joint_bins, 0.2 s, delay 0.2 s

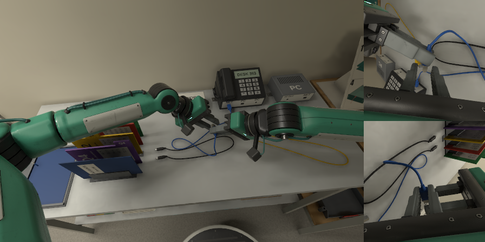R joints 57 38 -79 124 -135 50 -85, 493 20 140, 34 67 -66, -1 70 71, 14. L joints 74 43 -90 110 98 -43 57, 524 27 142, 0 -71 -71, -1 71 -71, 26. Torso joints 613. Base. Camera 178 134 643, 59 -1 -80, -8 -100 -5

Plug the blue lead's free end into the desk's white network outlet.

128 128 128 128 128 128 128 0 142 139 123 142 122 124 152 60 128 128 128 128
